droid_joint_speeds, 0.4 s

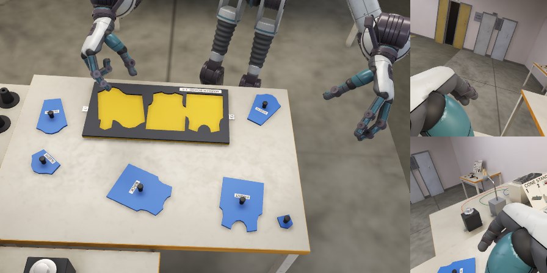R joints 42 26 -12 113 34 -71 61, 764 -150 258, 28 67 -69, 94 -34 4, 47, tips 22 7 153, 22 96 154, 8 55 93. L joints 20 39 22 125 39 -72 66, 649 456 316, 57 -48 -67, -71 -70 -10, 119, tips 21 13 152, 30 -130 154, 6 -130 154. Torso joints 522. Camera 1408 330 1089, -56 -18 -81, -39 92 7

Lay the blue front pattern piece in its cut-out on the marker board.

[0.05, -0.34, -0.33, -0.13, -0.55, -0.03, 0.17, 0.78, -0.001, 0.033, 0.001, 0.001, -0.017, 0.000, 0.000, 0.000, 0.000, 0.00, 0.00, 0.00, 0.00, 0.00, 0.00, 0.00, 0.00, 0.000, 0.000, 0.000, 0.000, 0.000, 0.000, 0.000, 0.000, 0.000, 0.000]
